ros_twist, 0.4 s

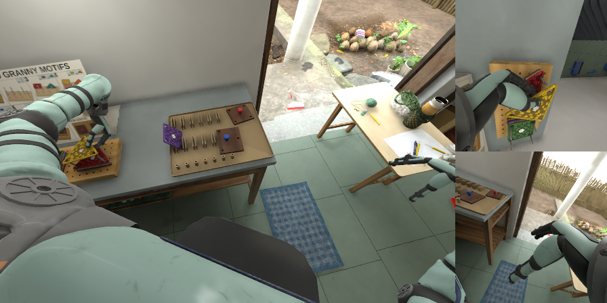R 421 -337 175, -15 40 -91, 94 34 0, 81, tips 13 -10 103, 18 89 104, 3 90 105. L 254 611 114, -99 6 -16, -15 8 98, 2, tips 13 -32 104, 18 -46 105, 3 -47 105. Base. Head 20 54. Camera 103 26 618, 48 20 -85, 34 -94 -3

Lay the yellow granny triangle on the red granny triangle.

right_twist: {linear: {x: 0.000, y: 0.000, z: 0.000}, angular: {x: 0.00, y: 0.00, z: 0.00}}
right_gripper: {position: 0.081}
right_thumb: {thumb_x: 0.000, thumb_y: 0.000, thumb_z: 0.000}
right_index: {index_x: 0.000, index_y: 0.000, index_z: 0.000}
right_middle: {middle_x: 0.000, middle_y: 0.000, middle_z: 0.000}
left_twist: {linear: {x: -0.003, y: 0.000, z: -0.038}, angular: {x: 0.00, y: 0.00, z: 0.00}}
left_gripper: {position: 0.000}
left_thumb: {thumb_x: 0.000, thumb_y: 0.000, thumb_z: 0.000}
left_index: {index_x: 0.000, index_y: 0.000, index_z: 0.000}
left_middle: {middle_x: 0.000, middle_y: 0.000, middle_z: 0.000}
cmd_vel: {linear: {x: 0.000, y: 0.000}, angular: {z: 0.000}}
head: {pan: 0.00, tilt: 0.00}
